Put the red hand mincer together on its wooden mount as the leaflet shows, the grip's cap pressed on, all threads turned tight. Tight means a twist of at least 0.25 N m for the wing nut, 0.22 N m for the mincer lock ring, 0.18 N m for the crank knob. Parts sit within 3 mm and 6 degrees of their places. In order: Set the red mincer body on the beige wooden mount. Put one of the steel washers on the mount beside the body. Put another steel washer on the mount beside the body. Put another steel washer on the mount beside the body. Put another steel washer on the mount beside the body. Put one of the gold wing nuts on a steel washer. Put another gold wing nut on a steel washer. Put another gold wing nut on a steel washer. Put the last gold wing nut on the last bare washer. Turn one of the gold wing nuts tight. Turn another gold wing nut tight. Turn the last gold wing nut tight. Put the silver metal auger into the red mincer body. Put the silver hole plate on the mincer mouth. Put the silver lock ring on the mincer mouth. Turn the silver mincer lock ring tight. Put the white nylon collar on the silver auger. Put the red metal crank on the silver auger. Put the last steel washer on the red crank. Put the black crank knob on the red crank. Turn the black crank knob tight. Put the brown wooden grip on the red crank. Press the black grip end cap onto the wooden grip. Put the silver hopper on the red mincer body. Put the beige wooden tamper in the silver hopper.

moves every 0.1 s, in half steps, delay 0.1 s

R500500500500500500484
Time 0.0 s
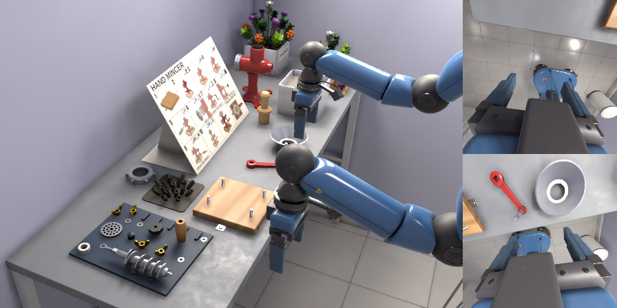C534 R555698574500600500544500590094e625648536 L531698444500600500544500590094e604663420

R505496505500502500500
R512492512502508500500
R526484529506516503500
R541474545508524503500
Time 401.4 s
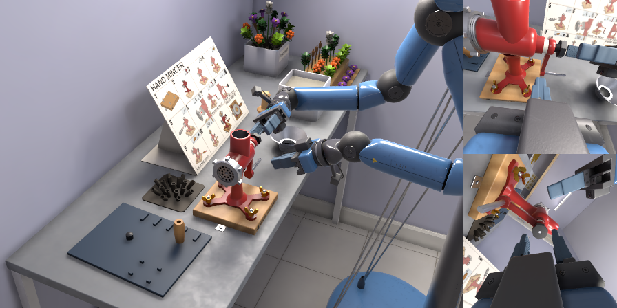C534 R519689550459501409570436468047e620669591 L531695527423550540546500589000e644659463

L475436465496488489540
L433444454493480483540
L421452438491482478539
L428460421492486474500
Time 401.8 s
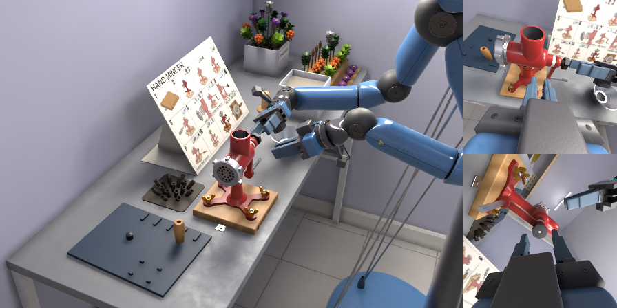C534 R519689550459501409570436468047e620669591 L525680517425559529535500593029e640664477

L434472408494494477500
L437484402495500481500
L435502404496506485500
L430518411496508487500
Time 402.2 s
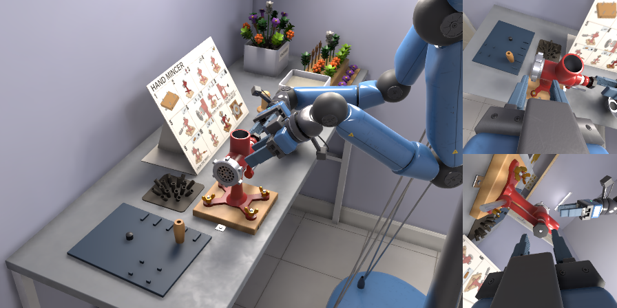C534 R519689550459501409570436468047e620669591 L512675500433570524532499595046e621671489

L421534426497508491500
L413546441497508493500
L410556459497506495500
L409562475498504498500
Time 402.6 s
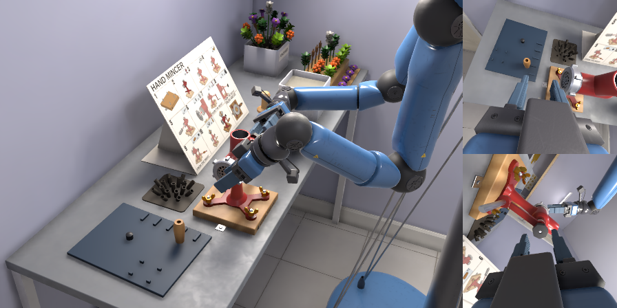C534 R519689550459501409570436468047e620669591 L494682483440576527539498592046e598673487

L414568492496504497500
L422568507494504497500
L439558514496502497500
L459544517496502497500
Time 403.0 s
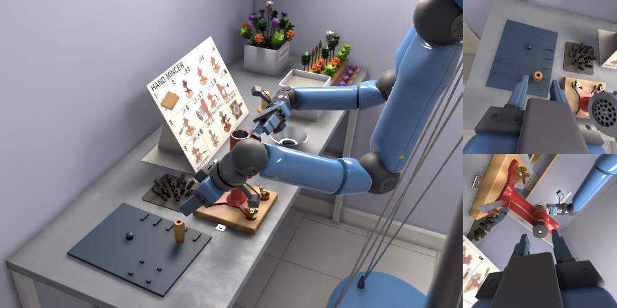C534 R519689550459501409570436468047e620669591 L475696480444578528543499590046e583671483

L475530514
L488518510
L495506505
hold
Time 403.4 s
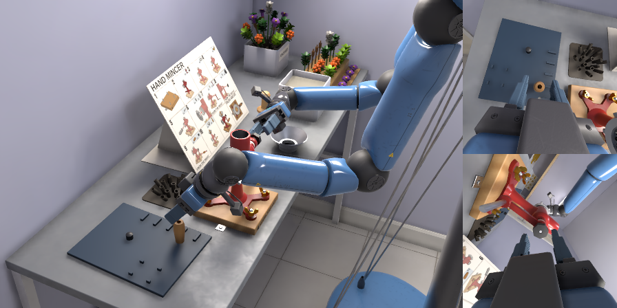C534 R519689550459501409570436468047e620669591 L468703482445579527544499590046e578670483

hold
hold
hold
L504512503
L506526503498500500500
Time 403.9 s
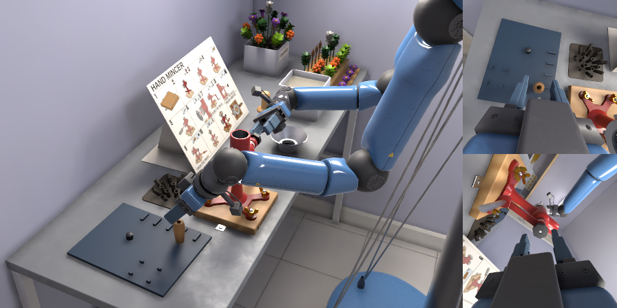C534 R519689550459501409570436468047e620669591 L468704483445579527544500590046e578670483

L506536503
L504540503
L502538500
L500532500
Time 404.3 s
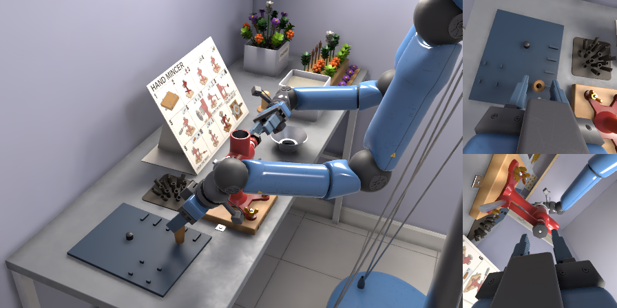C534 R519689550459501409570436468047e620669591 L469712483445579527544500590046e579670483

L500520500
L502510500
hold
L500500500
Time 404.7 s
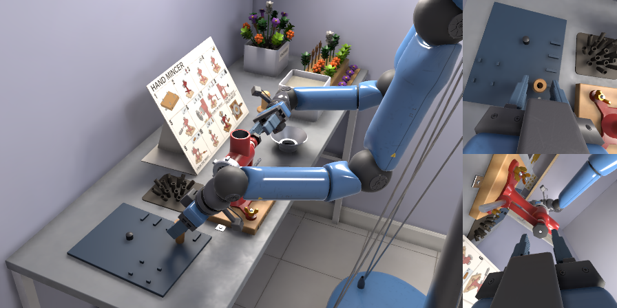C534 R519689550459501409570436468047e620669591 L469716483445579527544500590046e580671483

L500498500500500502460
L500500500500500502460
L500500500500500500460
L500498500500500500460
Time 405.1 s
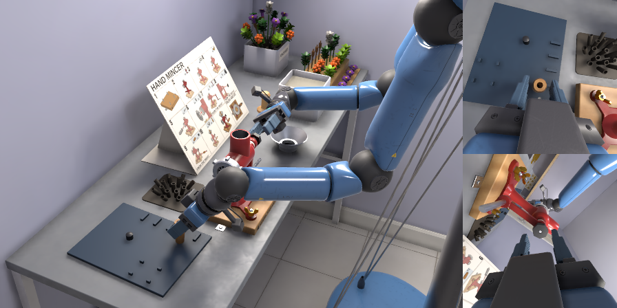C534 R519689550459501409570436468047e620669591 L469716483444579527544501590030e580671484

L500498500500500500470
hold
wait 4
R502492511 L500484500
R502482525 L500468500
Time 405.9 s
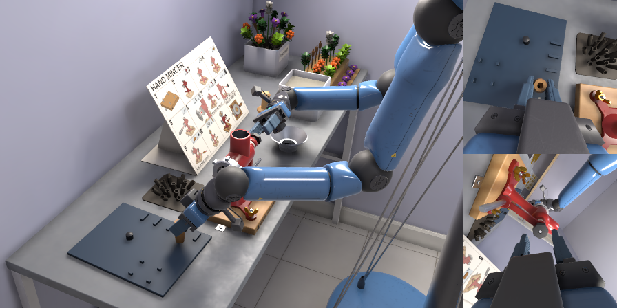C534 R519689550459501409570436468047e620669591 L469715483444579527544500590027e580671484

R505468545 L495448507494502499500
R508454564 L487438520487506496500
R507444578 L470458546469514493500
R506438586 L454484569453520490500
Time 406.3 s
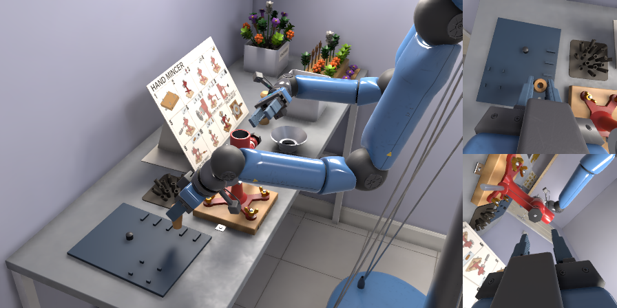C534 R520681562459501409570436468047e620669593 L467704486447582522547507588027e577670484

R506436588 L447490584445520491500
R508436588 L448484591442520494500
R508438588 L462478591444522497500
R508436586 L481474592445522499500
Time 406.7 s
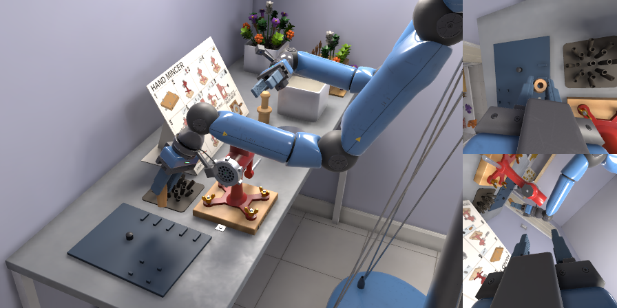C534 R522665584459501409570436468047e617667601 L455701508453588490563541566027e559662497

R509440579 L511482591448522497500
R509448570 L539492592446522493500
R507460554 L556498588449522491500
R504472537 L563498584455520492500
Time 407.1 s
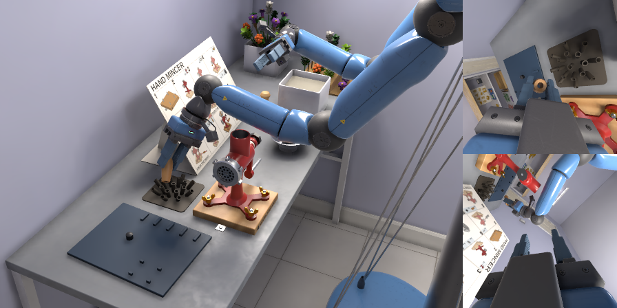C534 R523654599459501409570436468047e614665607 L460699526453581466572558538027e558660508

R501484520 L572506577463520492500
R501492508 L579514572469518489500
R502496502 L586520569472518487500
L588522567472518485500
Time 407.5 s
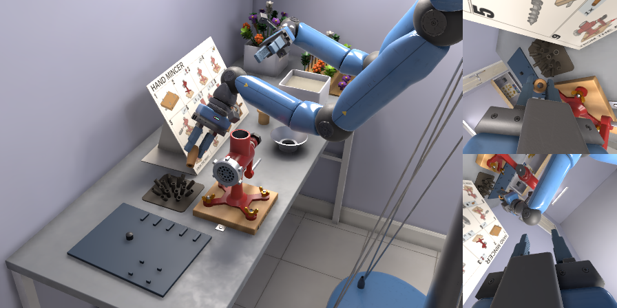C534 R524651603459501409570436468047e612663611 L479701545452572450581558506027e566660520

L588526565472516485500
L588526565474516486500
L591528562474518486500
L594530558474516484500
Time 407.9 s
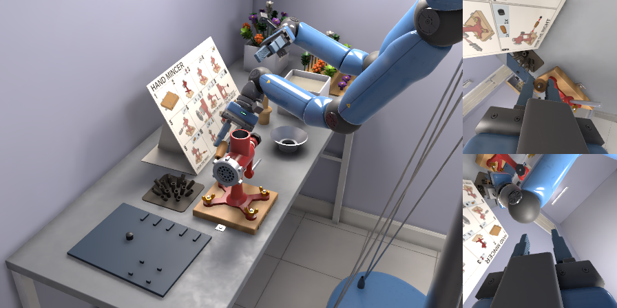C534 R524651603459501409570436468047e612663611 L499707559452566442586548484027e573658529

R500500498 L595530552476516484500
L592528546478516484500
L585524537480514485500
L575520527484510487500
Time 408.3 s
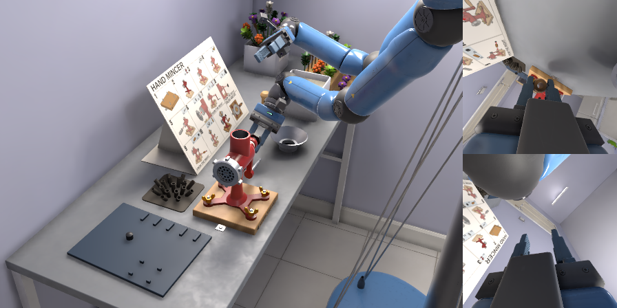C534 R524651603459501409570436468047e612663611 L517713569452561437588535467027e578656535

L554516505488508490500
L531512487491506492500
L511506482
L500500486
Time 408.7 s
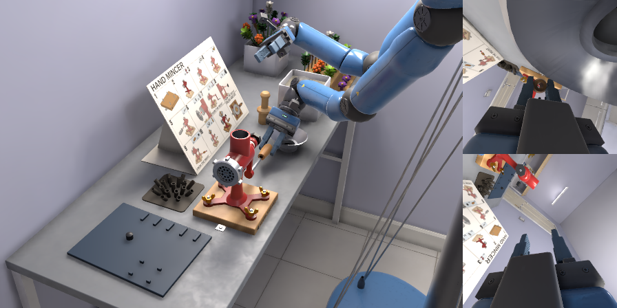C534 R524651603459501409570436468047e612663611 L527716569453559434588526460027e583657537

hold
L498500498
hold
hold
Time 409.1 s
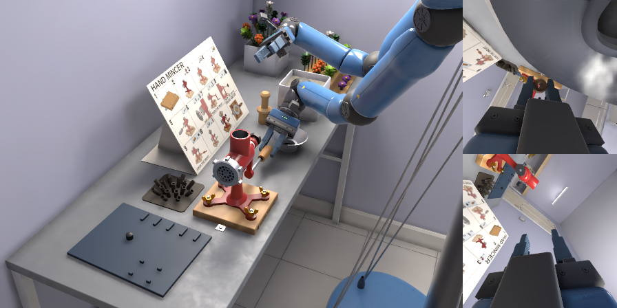C534 R524651603459501409570436468047e612663611 L527716568453559434588526460027e583658536

hold
hold
hold
hold
hold
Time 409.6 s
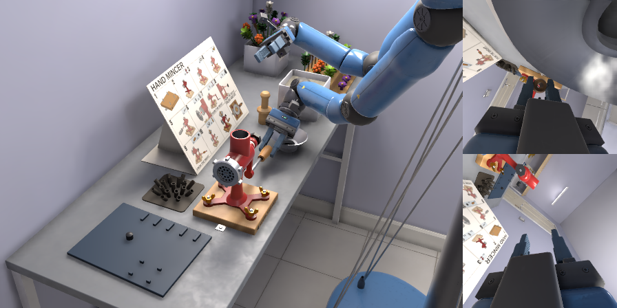C534 R524651603459501409570436468047e612663611 L527716568453559434588526460027e583658536

R500498498
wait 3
L500496498
L501494494502502502500
L499496492
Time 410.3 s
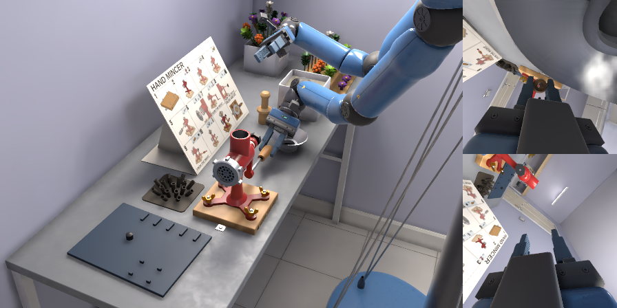C534 R524651603459501409570436468047e612663611 L527715568452559435587527460027e583659534

L497498491
L495500493
L495504495
L497502495
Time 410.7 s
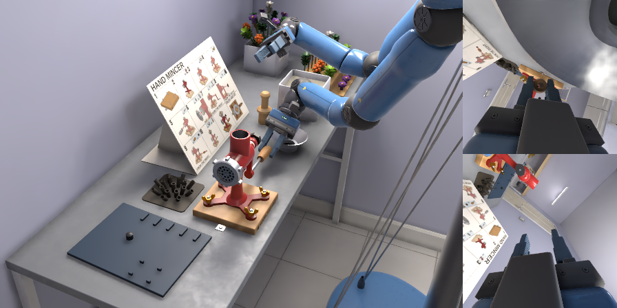C534 R524651603459501409570436468047e612663611 L526716566452559435587527459027e583659533

L497498493
L497498491
L499500492
hold
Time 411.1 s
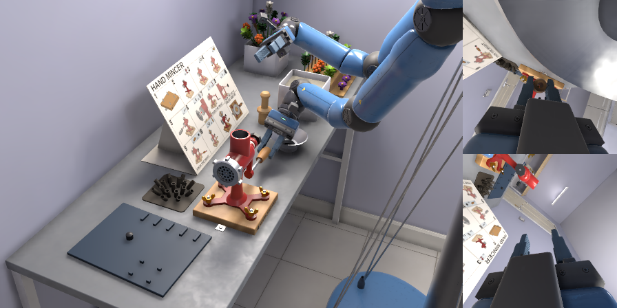C534 R524651603459501409570436468047e612663611 L525715565451559435587527459027e584660532

hold
hold
L494500489
L488500474
L483500459
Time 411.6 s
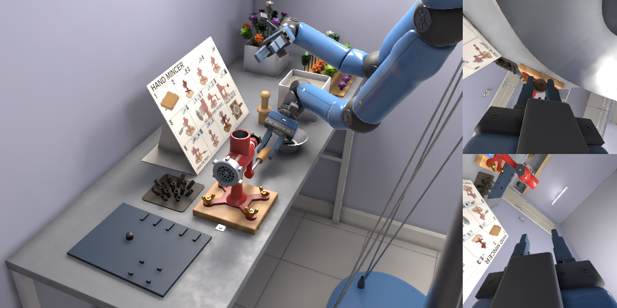C534 R524651603459500409570436468047e612663611 L525715564451559435587527459027e584661531

L478500450
L478500450
L479500456
L485500469
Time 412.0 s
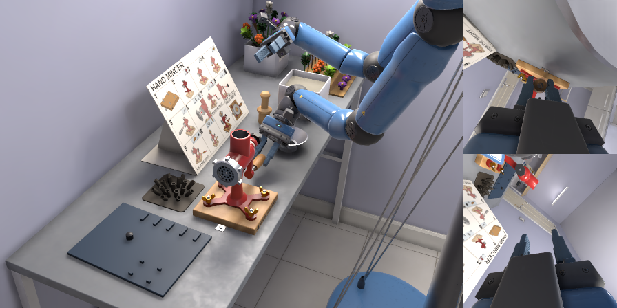C534 R524651602459501409570436468047e612663611 L520715553452559435587527459027e585666520

L491500482
L497500493
hold
hold
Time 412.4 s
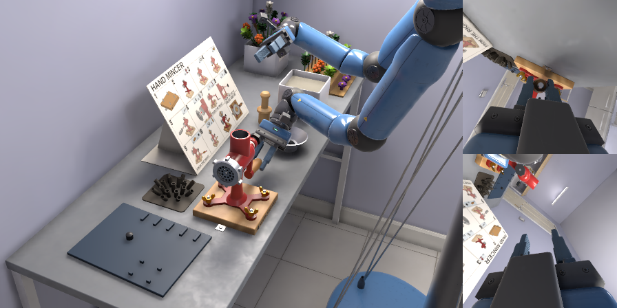C534 R524651603459501409570436468047e612663611 L518715549451559435587527459027e585666519

hold
L500500498500500500517
hold
hold
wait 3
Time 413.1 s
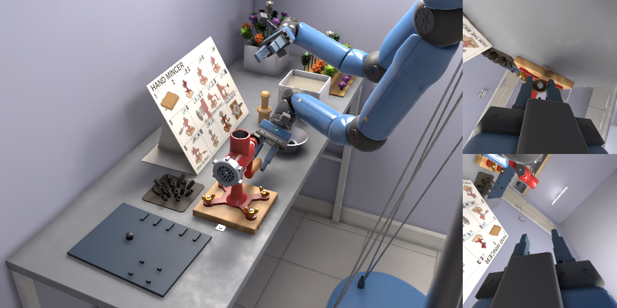C534 R524651603459501409570436468047e612663611 L518715549451559435587527459044e585666518

hold
hold
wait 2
L506500513
L513500531
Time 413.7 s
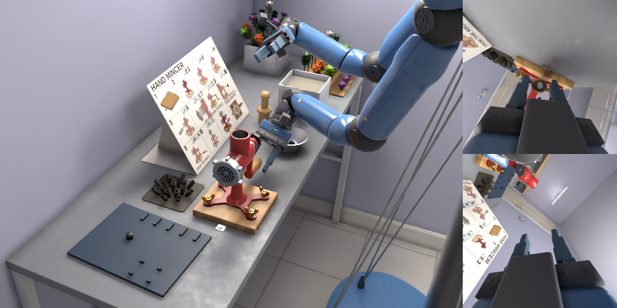C534 R524651603459501409570436468047e612663611 L518715549451559435587527459044e585666518

L522500552
L519502568506498499490
R502500502 L484506560521492493500
L443508537536484490500
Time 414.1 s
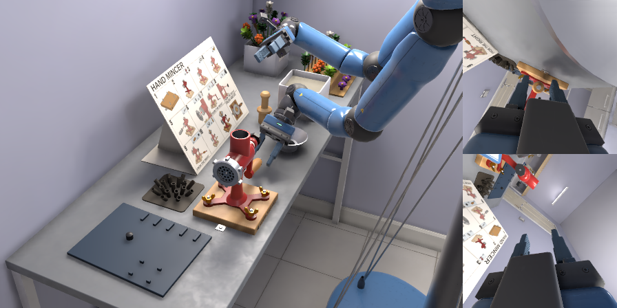C534 R524651603459501409570436468047e612663611 L521716562453561437588528461044e581661529

L412502508546476493500
L397494483547472498500
L396486466546470502500
L399480459544470505500
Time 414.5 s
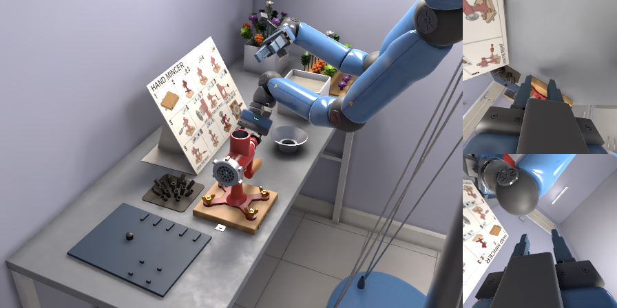C534 R524651603459501409570436468047e612663611 L502716562466582453594533489034e570659526

L403478451541470507500
L406478444539468507500
L409478438537468508500
L410476432535468512500
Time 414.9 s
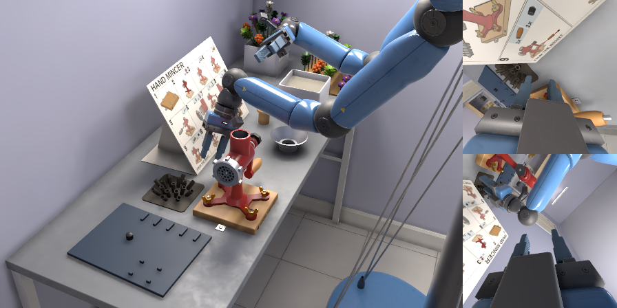C534 R524651603459501409570436468047e612663611 L483712552471591471592535519034e562658519

L415478427535468512500
L420480422535468512500
L425482416534466514500
L431486414532466513500
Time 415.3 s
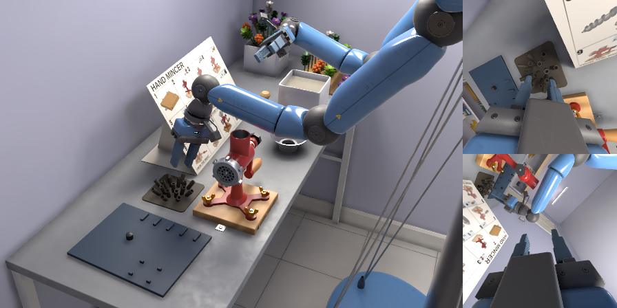C534 R524651603459501409570436468047e612663611 L463707536469594489580533550034e555657510

L438494411530466513500
L444502408530466513500
L451512403532464513500
L458520400532460513500
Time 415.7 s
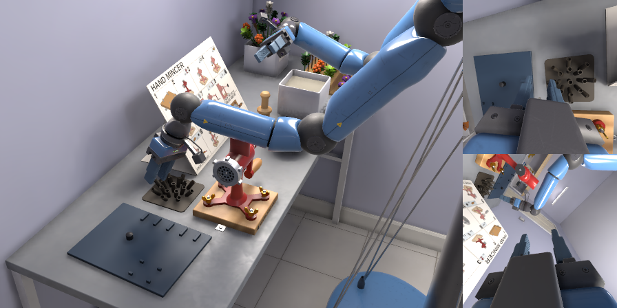C534 R524651603459501409570436468047e612663611 L448706514459591504557522579034e550657496

L464524399532460513500
L469522404528462513500
L477516421522468512500
L484510440517476509500
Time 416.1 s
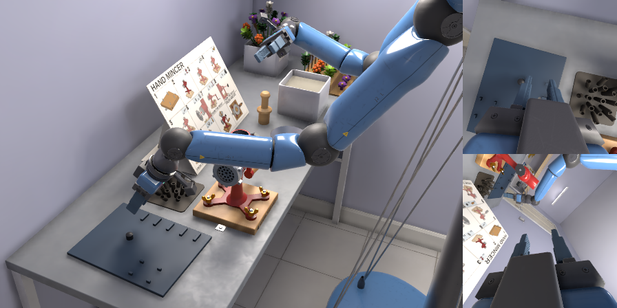C534 R524651603459501409570436468047e612663611 L441711494450586511532507594034e550657488

L492506462509484506500
L497502481504492503500
hold
hold
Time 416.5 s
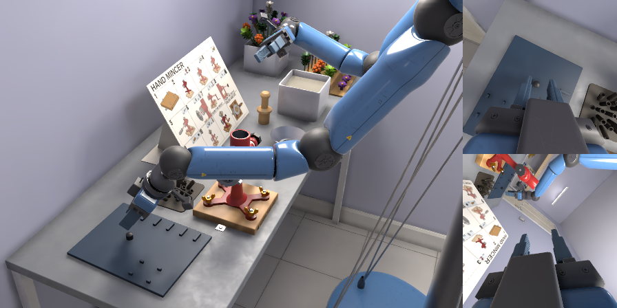C534 R524651603459501409570436468047e612663611 L438713485444582511519500598034e550657484

L500500500500500500500
L500500500
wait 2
L498510500500500502500
L498522498
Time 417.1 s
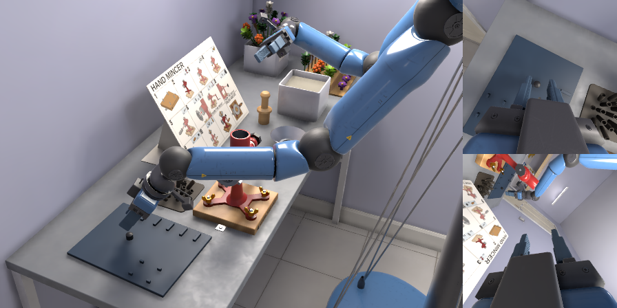C534 R524651603459501409570436468047e612663611 L438713485444582511519500598034e550657484

L498530498
L496534497
L498532500
L500526500
